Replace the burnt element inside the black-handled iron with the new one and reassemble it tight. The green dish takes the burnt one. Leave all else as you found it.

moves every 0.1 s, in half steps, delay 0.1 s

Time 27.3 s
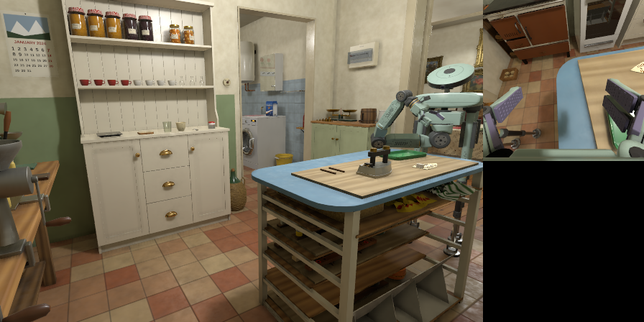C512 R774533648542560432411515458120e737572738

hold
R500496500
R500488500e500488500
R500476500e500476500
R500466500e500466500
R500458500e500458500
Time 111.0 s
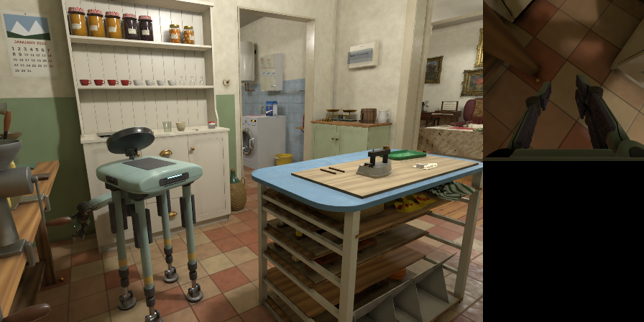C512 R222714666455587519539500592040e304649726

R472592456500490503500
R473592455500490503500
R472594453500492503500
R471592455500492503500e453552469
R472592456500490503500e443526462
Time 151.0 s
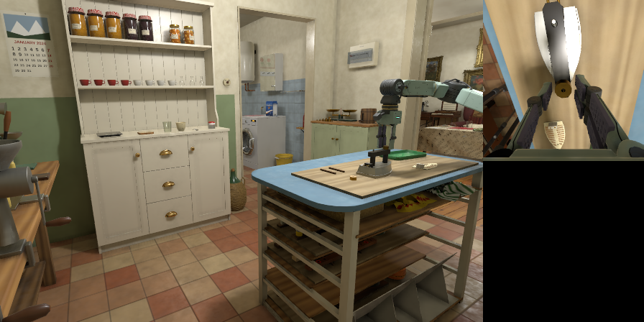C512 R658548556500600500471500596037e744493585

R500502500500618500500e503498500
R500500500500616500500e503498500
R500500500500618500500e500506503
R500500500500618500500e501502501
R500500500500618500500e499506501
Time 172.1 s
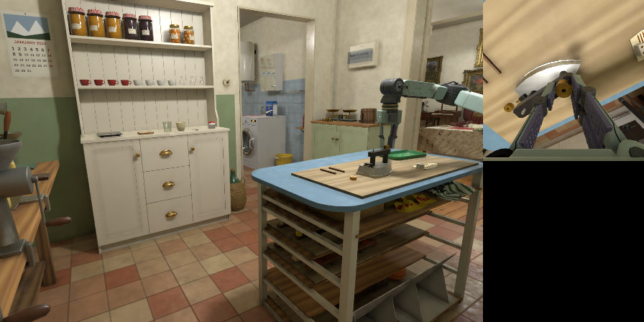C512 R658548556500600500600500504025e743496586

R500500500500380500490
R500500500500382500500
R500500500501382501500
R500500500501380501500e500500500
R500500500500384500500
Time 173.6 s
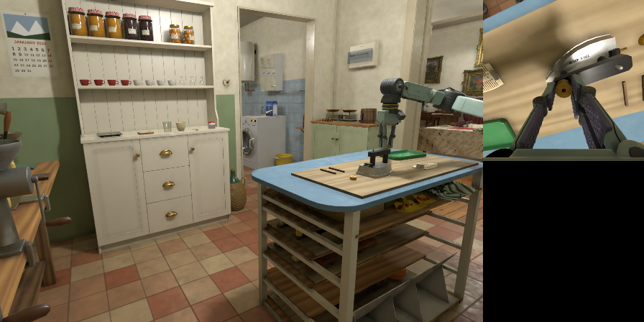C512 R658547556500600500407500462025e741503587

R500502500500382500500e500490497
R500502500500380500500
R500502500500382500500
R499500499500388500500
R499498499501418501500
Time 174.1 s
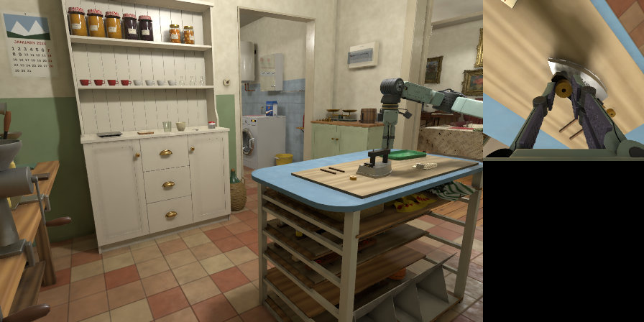C512 R658547556500600500491500400025e741505588

R500496500501452501500
R500496500500478500500
hold
hold
R500484500
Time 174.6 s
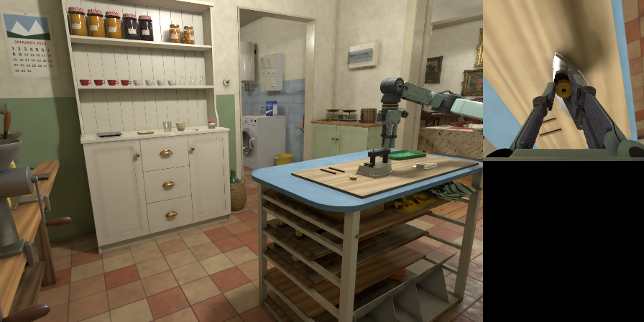C512 R658547557500600500514500401025e740506588

R503470500500502500500
R512466505500510500500
R524472516500522500500e527476503
R547484531500542500500
R569496543500560500500
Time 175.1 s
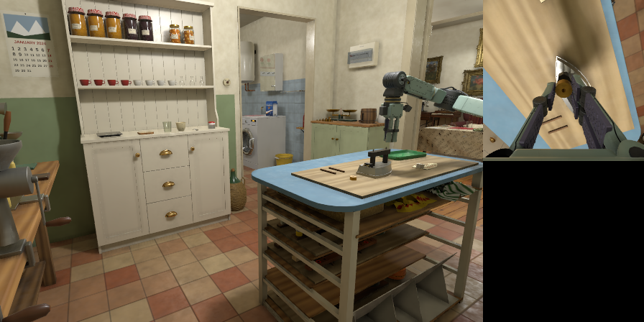C512 R664540560499600500496500400025e747501589

R579514547499574499500
R576532547499582499500
R559558536500584500500
R544580526500584500500
R529590518499576499500
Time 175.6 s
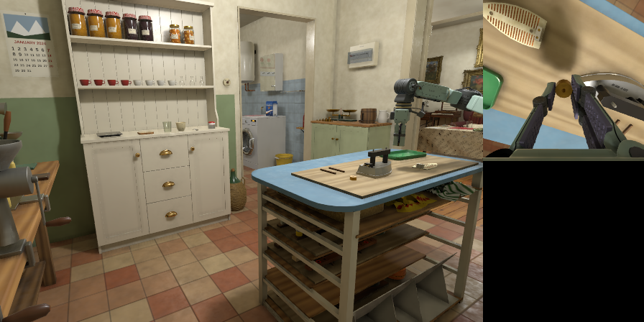C512 R682552571499600500428500430025e769504592

R521592513499572499500
R512584508500564500500
R506574503500554500500
R503550500500534500500
R500526500501514501500
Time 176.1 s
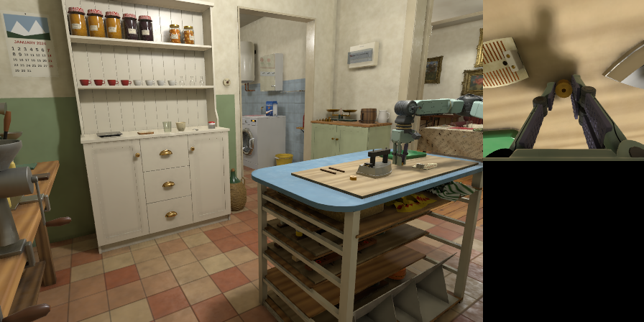C512 R685573572500600500403500476025e773511593

R500510500501504501500
hold
hold
R500500500499500499527
hold
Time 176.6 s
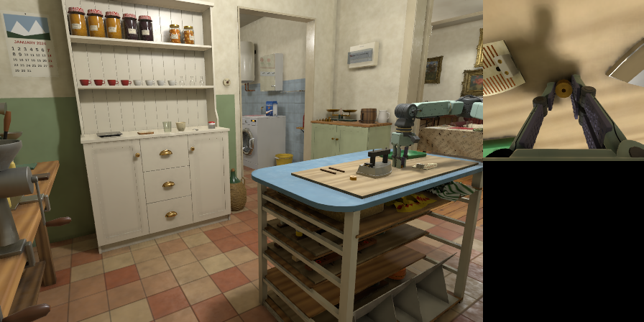C512 R685574572500600500402500478026e773512593

hold
hold
hold
hold
hold
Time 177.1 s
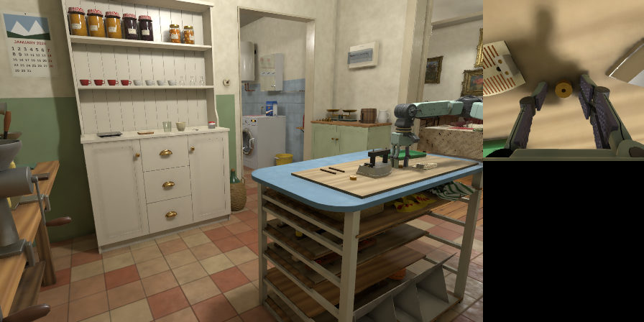C512 R685574572500600500402500478052e772512593

hold
R500490500
R500472500
R500446500497508506500
R500424500492520512500
R499408499485534519500
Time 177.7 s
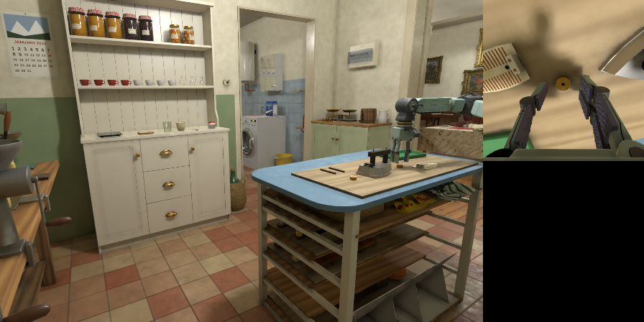C512 R685564572495600497401495485052e776508593

R494406497477546525500
R484414491472552526500
R472426483467554524500
R455442473463554523500
R440462465462550522500
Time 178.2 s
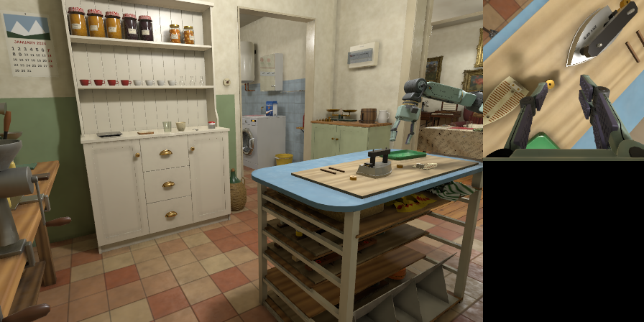C512 R679542569468593481410476536052e785508591

R427478456457548521500
R421490451456546519500
R415496448453544517500
R413496447453540514500
R424498453457534512500e471526506
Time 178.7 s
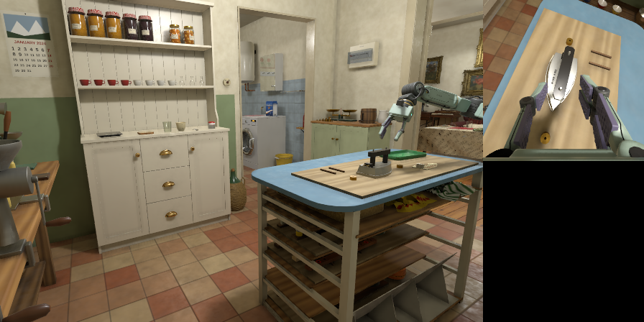C512 R659538557445576466435486575052e780514593

R444500466467524510500e479516503
R468500479478514507500e490514502
R487500491e499510501
Re497506500
hold
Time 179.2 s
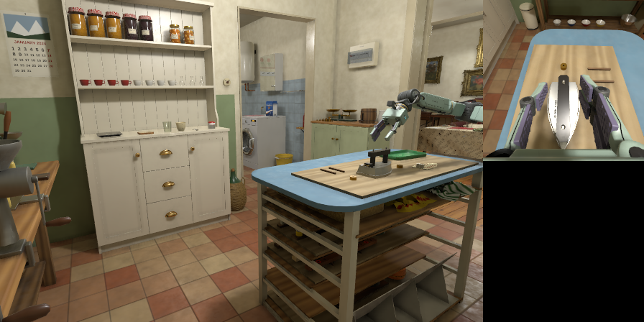C512 R649538551435564460448500585052e775518594

hold
R500522500500500500493
R500546500
R499566501
R500572500
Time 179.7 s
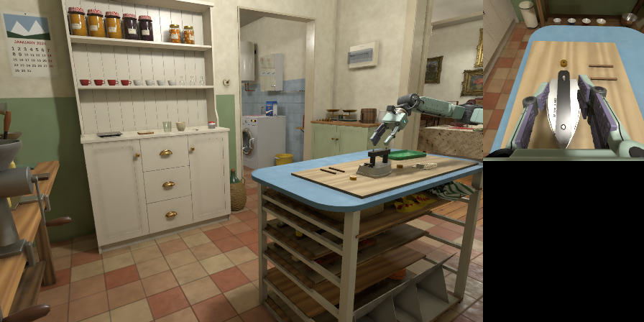C512 R649544551435564460448500585045e775521594

R500558500
R501534501
R501516501
hold
hold
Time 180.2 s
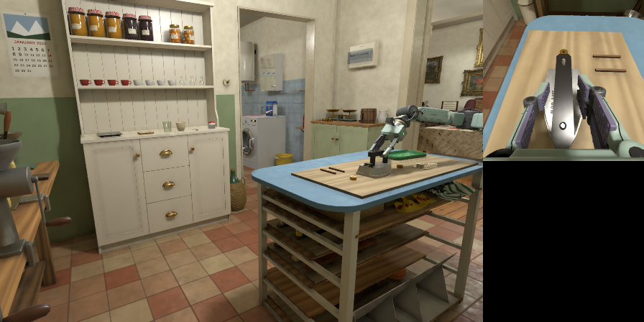C512 R649555551435564460448500585045e777527594

hold
R500500500500500500460
R500500500500500500460
R500500500500500500460
R500500500500500500463
hold
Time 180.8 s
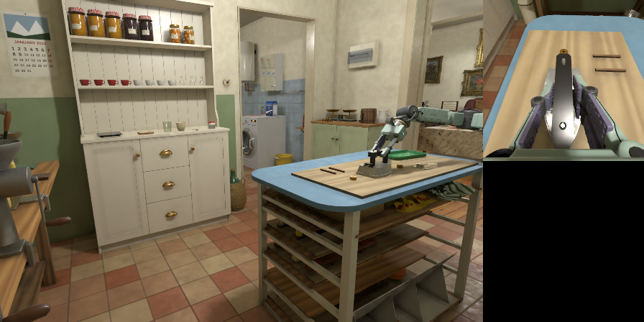C512 R649555551435564460448500585026e776527594

hold
hold
hold
R500490500
R500476500
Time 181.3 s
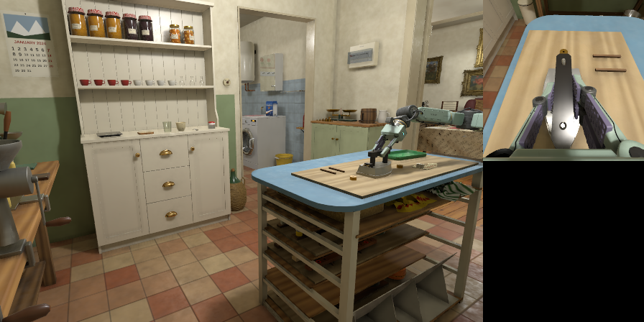C512 R649555551435564460448501585025e776527594

R499448499
R500416500
R500396500
R501394499
R498404509
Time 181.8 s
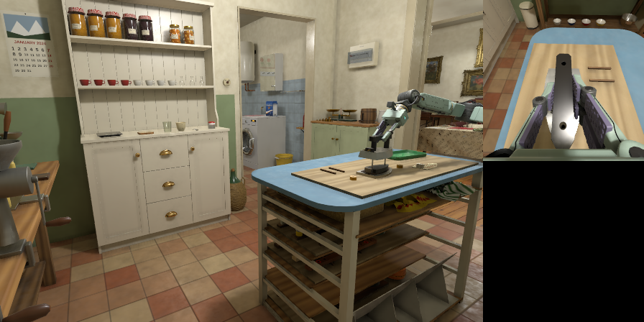C512 R649533551435565460448500585025e774516594

R494424524
R489450552
R483478582
R479500602
R480514603
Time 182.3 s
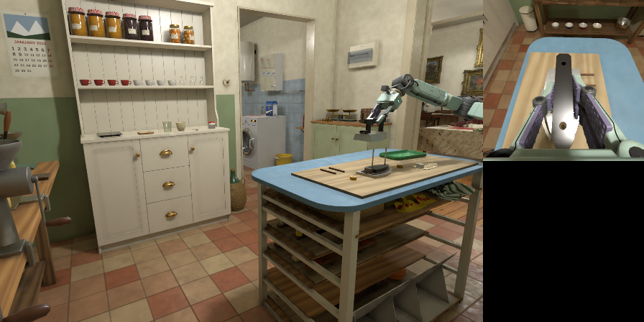C512 R646521565435564459448501585025e771513594

R482538589501502501500
R487568566
R491592540
R497606519
R502602504
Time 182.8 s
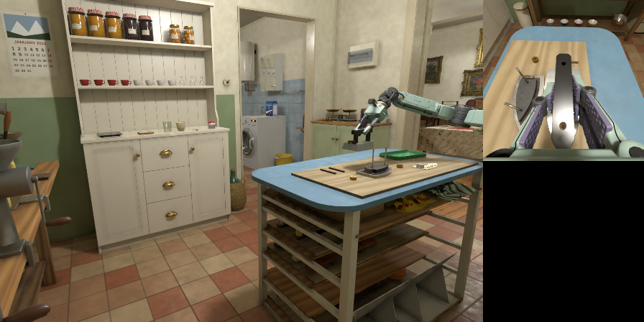C512 R642538583434564460448500585025e767523594

R503594500
R500570500
R501546499
R503520500
hold
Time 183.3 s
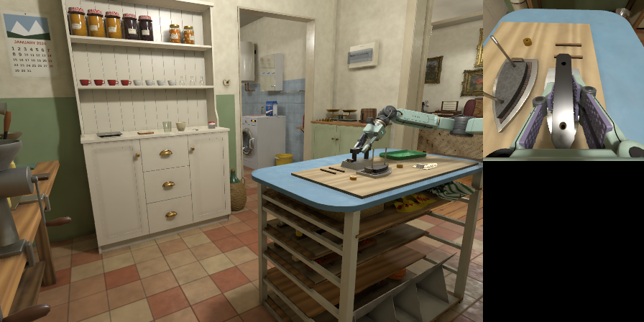C512 R642558583434564460448500586025e770536593

hold
hold
R500500500500500500540
R500500500500500500540
R500498500500500500540
R500500500500500500540
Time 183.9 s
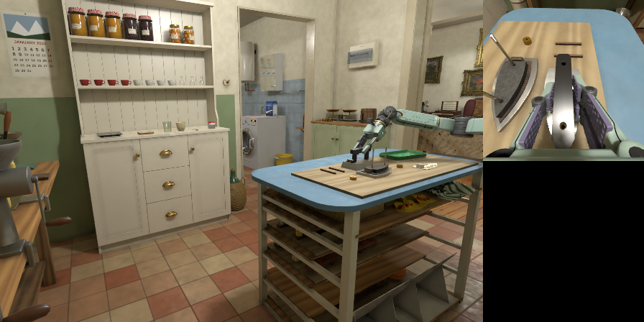C512 R642558583434564460448500586030e770536593

R500500500500500500535
hold
hold
hold
hold
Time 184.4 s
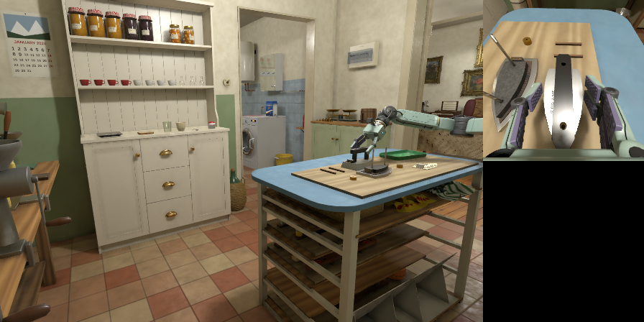C512 R642558583434564460448500586072e770536593

hold
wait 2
R500488500
R500468500
R500444497503500497500
R501426490504500493500
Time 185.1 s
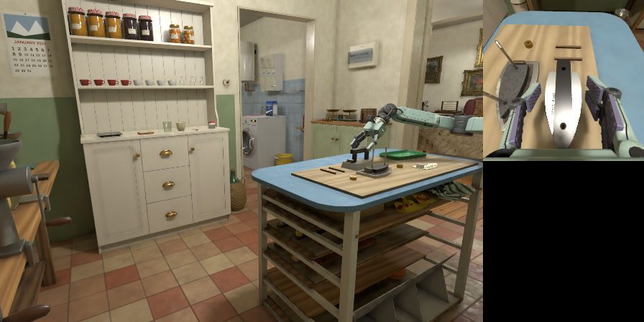C512 R642551583435565461448500586072e769532594

R504430477508500485500
R509458460516500474500
R511486446522500463500
R514498440526500459500
R515502435526500456500
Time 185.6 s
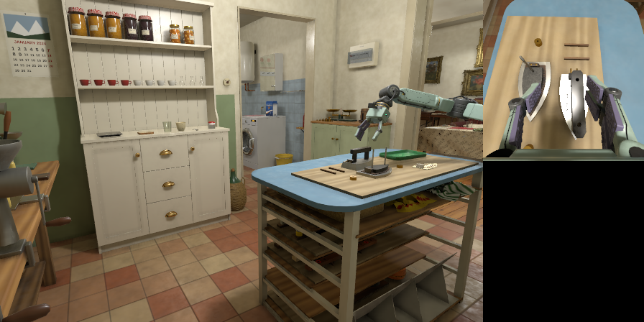C512 R645542572455585473448500586072e761508592

R516502437526500456500
R515502438526500456500
R516502440526500459500e417456463
R514500445522500463500e423482469
R509500460517500472500e432496474
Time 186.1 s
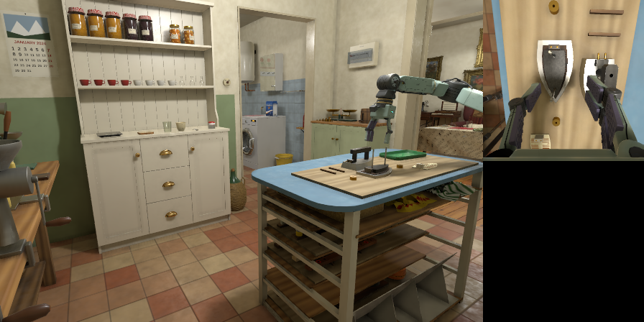C512 R649542555492600495449500586072e740491583

R506500476510500482500e455504484
R504500490504500493500e481506494
hold
hold
hold
R499524499500500500490
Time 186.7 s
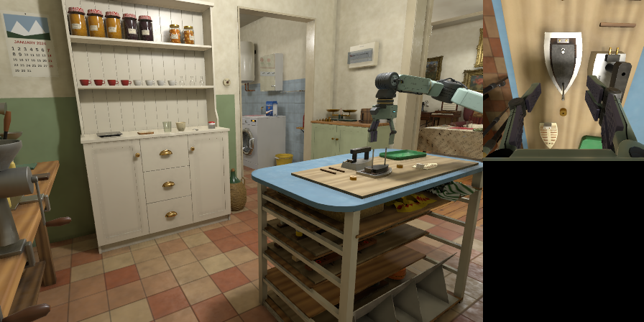C512 R650542552500600500449500586072e735492581

R499550499
R500578500
R500594500
R500596500
R501586499
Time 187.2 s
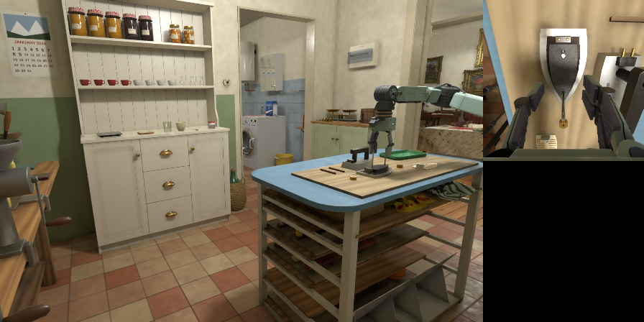C512 R650560552500600500449500586062e734501584

R501560499
R500534500
R500516500
hold
hold
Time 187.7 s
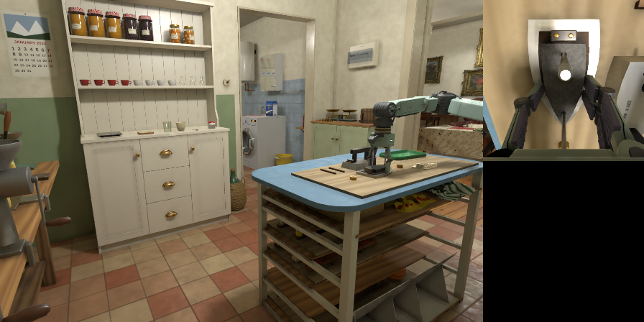C512 R650572551500600500449500586062e734506585

R501502501500500500490
R501502501500500500490
R501502501501500499490
R500504503501500499460
R500504500500498500460
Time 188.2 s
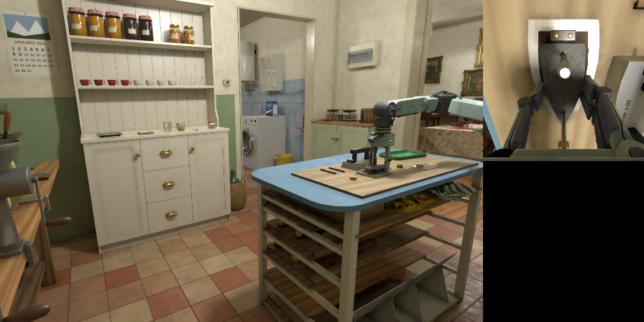C512 R650571551500600500449500586055e734505585

R500504500500498500490
R500504500501500499490
R500504500501500499490
R500500500
R500492500
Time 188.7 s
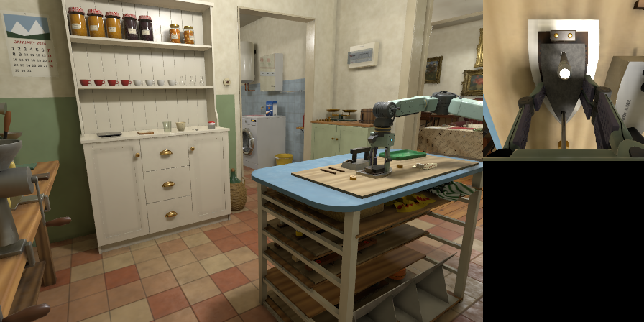C512 R650571551500600500449500586055e733505585

R500482500
R500474500
R500470500
R500468500
R500476500
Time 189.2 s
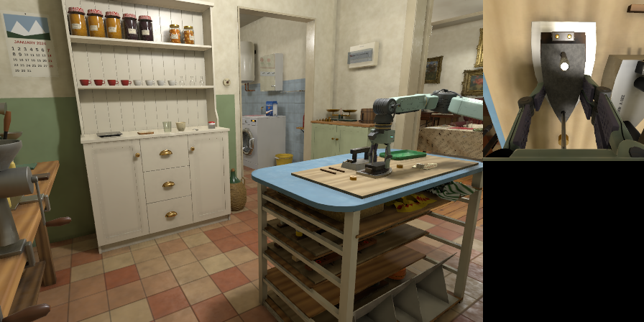C512 R650566551501600500449500586055e734503584

R500486500
hold
hold
R500496500499500501500
R500484500
R501464499
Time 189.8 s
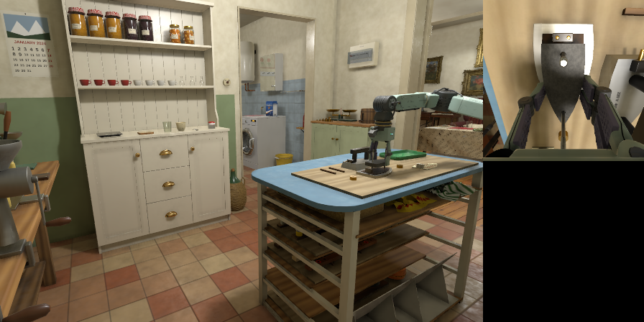C512 R650565552500600500449500586055e734502584

R501436499
R500410500
R503398497
R508408491
R518430471
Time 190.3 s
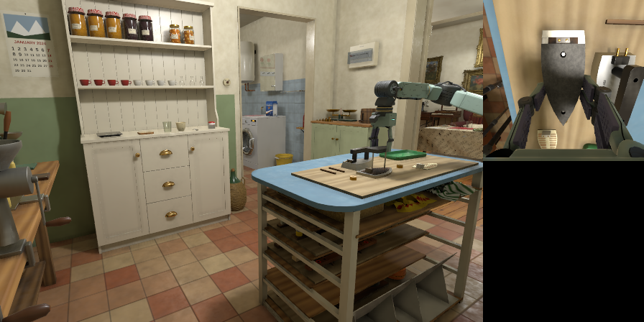C512 R650547551500600500449500586055e735494582

R535464443
R545494422
R551514416e506500503
R544538430e494536513
R531568450e487556518
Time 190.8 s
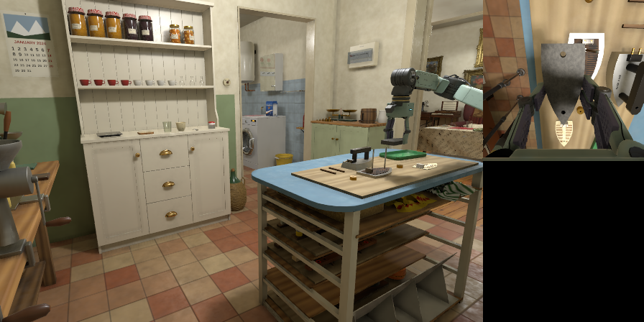C512 R660540535500600501449499586055e737489581

R518592468e488554516
R506600487e492546512
R501594499
R501586501
R500566500
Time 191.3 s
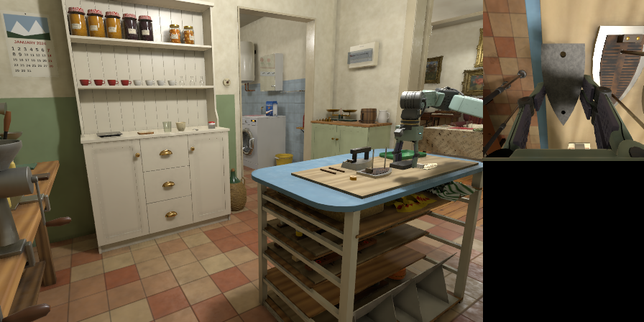C512 R664567528501600500449500586055e734504585

R500536500
R501516499
hold
R500498500
hold
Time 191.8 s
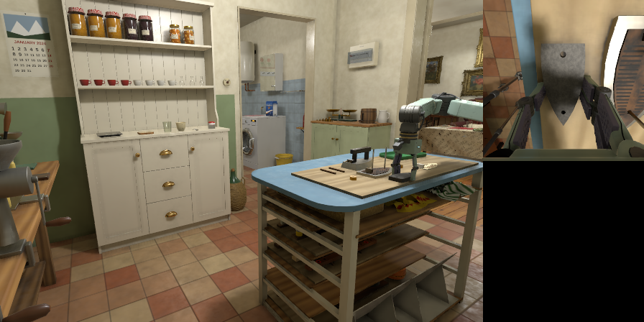C512 R664575528500600500449500586055e733507585

hold
R500502500500500500517
hold
hold
hold
hold
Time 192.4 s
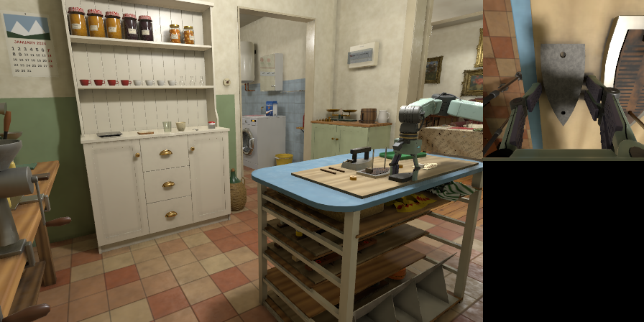C512 R664575528500600500449500586072e733507585

hold
R500490500
R500470500
R500444500
R500422500
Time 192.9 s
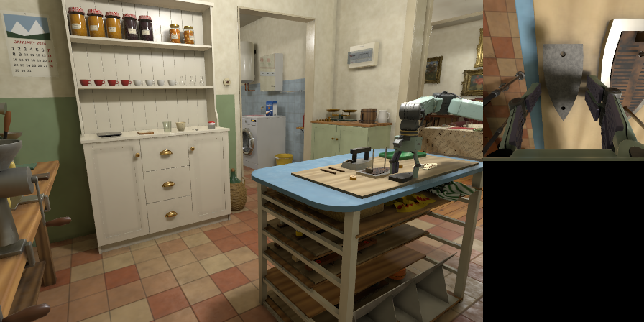C512 R664569528500600500449500586072e734504585

R500406500
R500402500
R489410506
R467428516
R442452526
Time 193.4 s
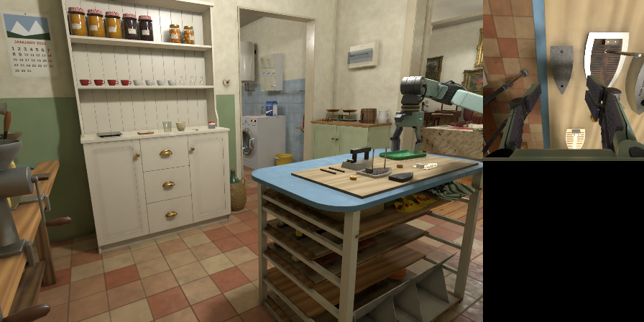C512 R661544530500600500449500586072e734493581

R421478534
R413496540
R410502540
R421502537
R441502527
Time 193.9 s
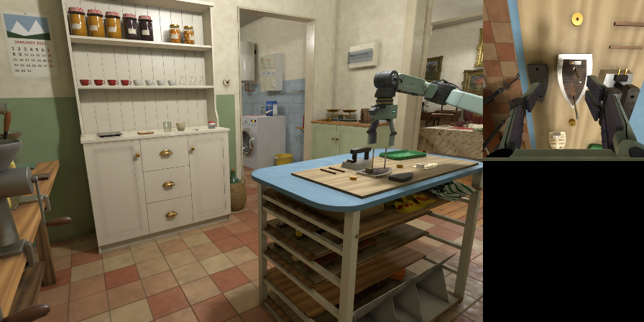C512 R641541539501600499449501586072e723494576

R461502519
R485502508
hold
hold
hold
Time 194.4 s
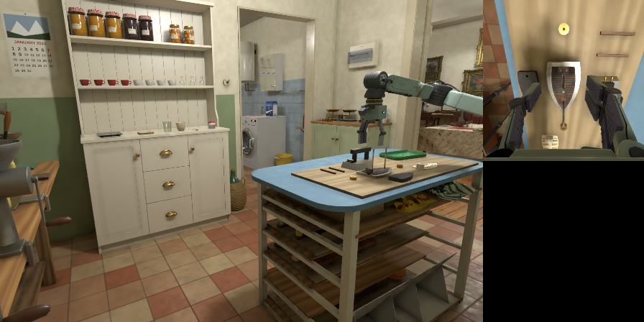C512 R634542542501600500449501586072e717495572

R499522499501498501474
R499548499
R500576500500500500500
R500594500
R500594500
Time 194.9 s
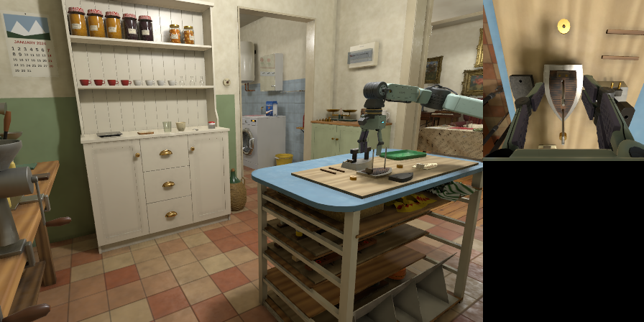C512 R634554542500600500448500585057e718499574

R500584500
R500556500
R501532501
R500516500
hold
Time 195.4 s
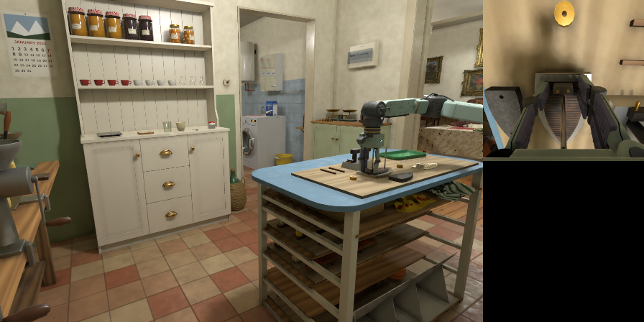C512 R634571542500600500448500586046e717508576

R500500500
hold
R500498500500500500474
hold
hold
hold
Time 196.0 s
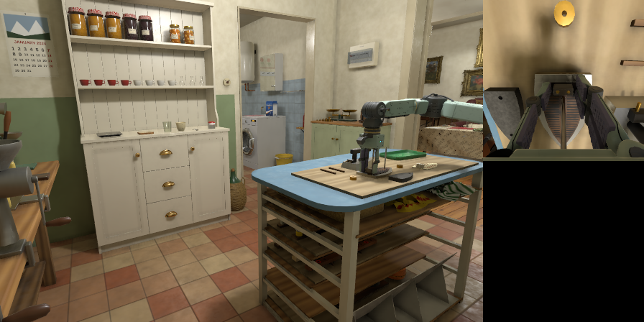C512 R634571542500600500448500585032e717509576

hold
hold
hold
hold
R500498500
R500484500
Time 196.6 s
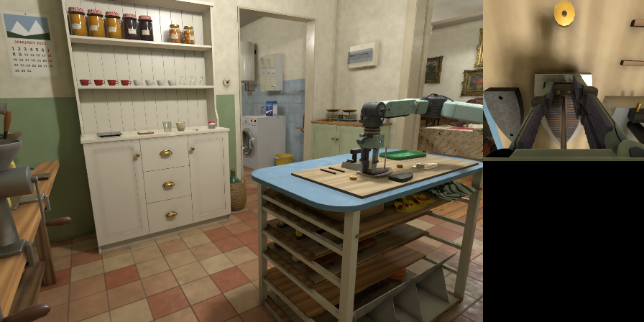C512 R634571542500600500448500585029e717509576

R500464500
R500434500
R501412501
R500396500
R501398501
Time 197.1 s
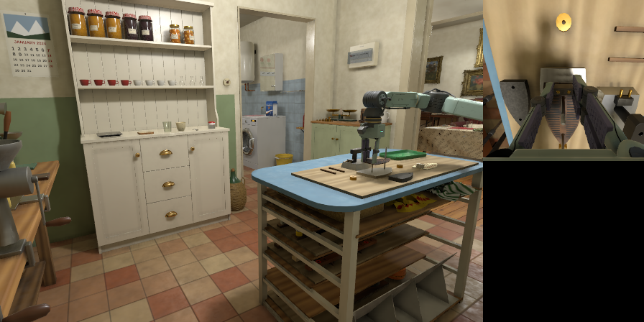C512 R634555542500600500448500586029e718499574

R509410511
R520430523500502500500
R541464547500504500500
R561490570500504500500
R571502582499504499500e578510548
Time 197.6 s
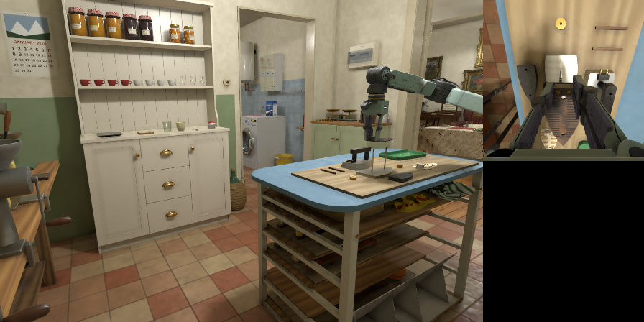C512 R639537547500600500449499586029e723492575

R571504582499504499500e577512542
R570504581501504499500e578510535
R570502581501506499500
R570502581
R572504581499504499500
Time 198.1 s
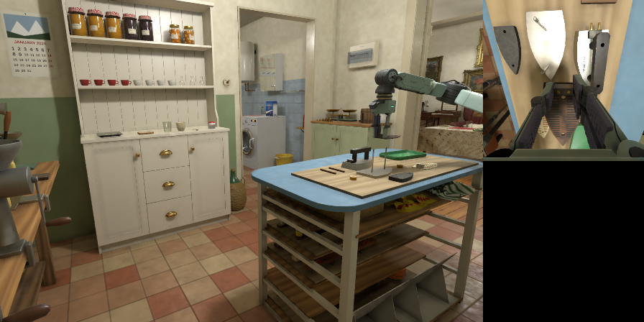C512 R658537569499600500453499588029e745495586

R571504580500506497500
R571502582501506499500
R571502582500506500500
R570502581500504500500
R571502582501504499500
